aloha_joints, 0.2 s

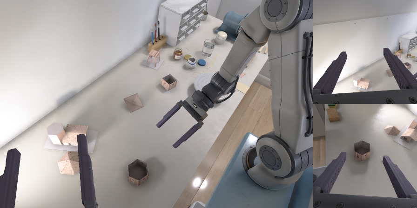R joints 30 30 144 73 57 9, 566 -125 925, 25 79 -56, 95 -32 -4, 80. L joints 46 -14 143 91 82 53, 615 185 1236, 80 -60 -7, -60 -80 4, 80. Torso joints 682. Camera 434 219 1530, 31 -54 -78, -80 -59 10
[0.802, -0.251, 2.501, 1.596, 1.427, 0.930, 1.00, 0.525, 0.527, 2.510, 1.282, 0.998, 0.165, 1.00, 0.682]

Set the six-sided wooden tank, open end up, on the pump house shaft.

[0.802, -0.250, 2.500, 1.596, 1.429, 0.930, 1.00, 0.204, 0.572, 2.503, 1.560, 0.795, 0.125, 1.00, 0.682]
